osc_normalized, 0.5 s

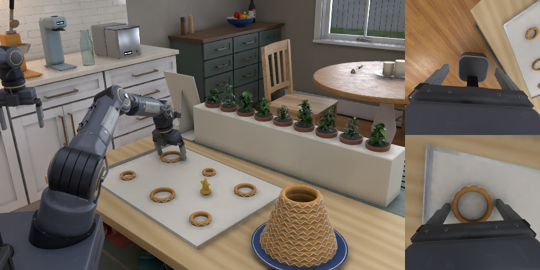R 690 -424 18, 20 -14 -97, -57 -82 0, 110. L 443 49 275, 0 0 -100, 0 -100 0, 110. Base. Camera -877 -462 728, 93 -5 -37, -8 -100 -4

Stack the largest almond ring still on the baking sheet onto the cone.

[0.000, 0.000, 0.000, -0.002, 0.006, 0.000, -0.05, 0.000, 0.000, 0.000, 0.000, 0.000, 0.000, -1.00, 0.000, 0.000, 0.000]
